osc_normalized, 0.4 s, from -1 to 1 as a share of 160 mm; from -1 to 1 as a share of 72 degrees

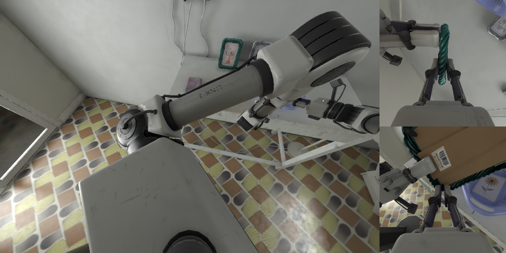R 673 150 194, -7 90 -42, 99 -1 -17, 6. L 653 193 238, 97 12 23, -2 92 -40, 17. Camera 93 57 628, 26 42 -87, 85 -53 0

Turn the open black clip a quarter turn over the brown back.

[0.002, -0.015, 0.005, -0.012, 0.190, -0.089, 0.91, 0.000, 0.000, 0.000, 0.000, 0.000, 0.000, 1.00]
